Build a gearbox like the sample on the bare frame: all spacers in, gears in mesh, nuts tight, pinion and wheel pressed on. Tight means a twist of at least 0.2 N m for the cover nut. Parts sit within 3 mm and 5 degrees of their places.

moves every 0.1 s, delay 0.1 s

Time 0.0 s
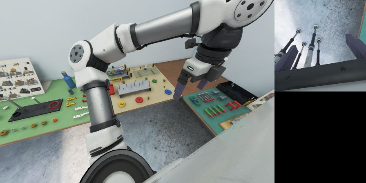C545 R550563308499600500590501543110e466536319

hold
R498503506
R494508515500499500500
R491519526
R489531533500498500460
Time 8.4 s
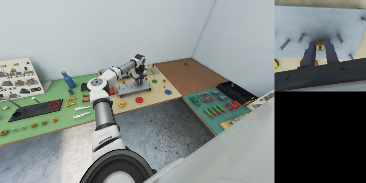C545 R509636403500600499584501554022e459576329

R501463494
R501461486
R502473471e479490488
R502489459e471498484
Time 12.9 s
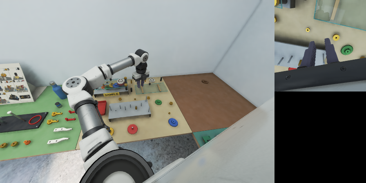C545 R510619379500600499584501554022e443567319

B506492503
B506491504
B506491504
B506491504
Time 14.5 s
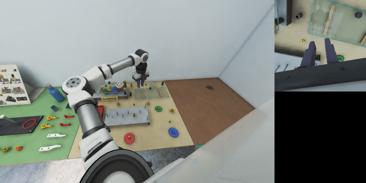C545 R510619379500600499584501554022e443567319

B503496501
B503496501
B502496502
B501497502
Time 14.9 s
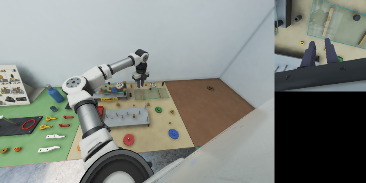C545 R510619379500600499584501554022e443567319

B501498501
hold
hold
hold
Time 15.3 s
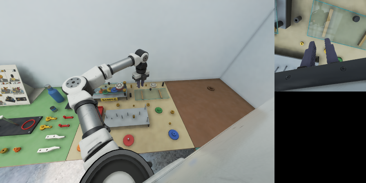C545 R510619379500600499584501554022e443567319

hold
hold
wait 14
R499500510500503500500
R497501521500506500500
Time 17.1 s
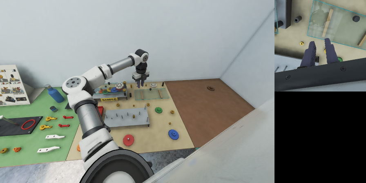C545 R510619379500600499584501554022e443567319

R495510531500509500500
R494519538500512500508
R494524543501514500500
R494525544501514500500
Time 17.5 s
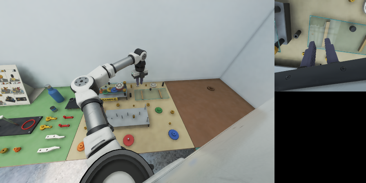C545 R508623391500600498590501543022e450570323

R494525543501514500500
R494525540501513500500
R495524533501511500500
R497523524501510500500
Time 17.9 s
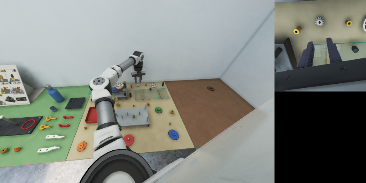C545 R506633410500600499597500523030e463576330

R498521513501507501500
R499517505
R500509501501501500500
hold
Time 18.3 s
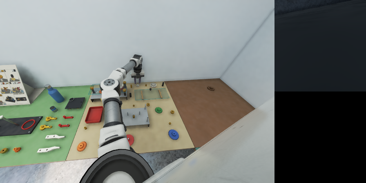C545 R505642416500600499599501513030e471581333

hold
hold
R501505500
R502509500
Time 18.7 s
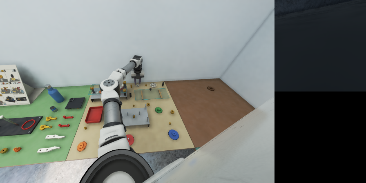C545 R505643416500600500599500513030e470581333

R502510500
R500508500
R500506500
R500504500
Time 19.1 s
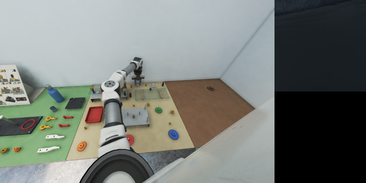C545 R506647416500600500599500513030e471583333

hold
hold
R500500500500500500470
hold
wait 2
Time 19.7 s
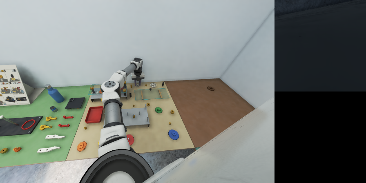C545 R506648416500600500599500513030e471583333

hold
hold
hold
hold
R500486499
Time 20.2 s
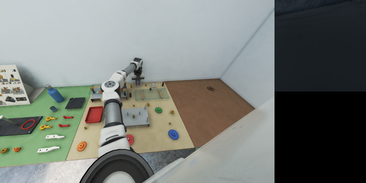C545 R506648416500600500599500513012e471583333

R499470497500499500500
R496456491500497500500
R493452484500496500500
R488454474499495500500
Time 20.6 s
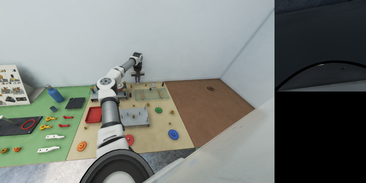C545 R504634413500600500599500516012e467578332

R484461465499495500500
R480470458499496500500
R478480452499496499500
R477488449499495499500
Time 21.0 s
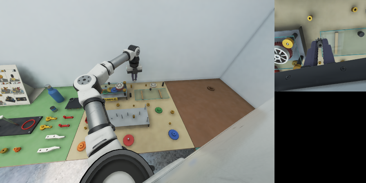C545 R497619398500600500597500522012e451568324

R476493448499495500500
R476497448499496500500
R476500448499496499500
R476500448499495499500e465504459
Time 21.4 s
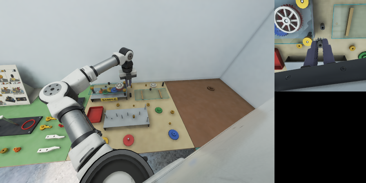C545 R487616376500600500596500529012e431566308

R476500448499495500500
R476500447499495500500
R476501447499495500500
R476501447499496500500
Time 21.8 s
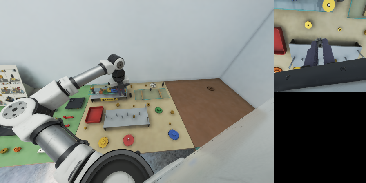C545 R477616353500600500593500536012e417567289

R476502448499496500500
R477507449499495499500
R479515453499495499500
R484525466499496500500
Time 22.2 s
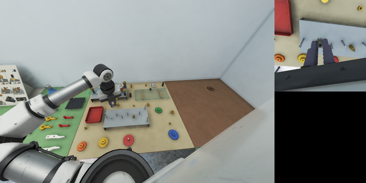C545 R468617334500600500591499541012e408569266

R490532480499497500500
R496529492499498500500
R499521497
R499511500
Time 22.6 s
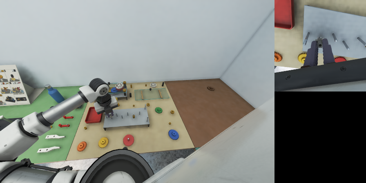C545 R463630324501600499589500546012e406575254

hold
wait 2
R501501500
R501503499500499500500
R501504499
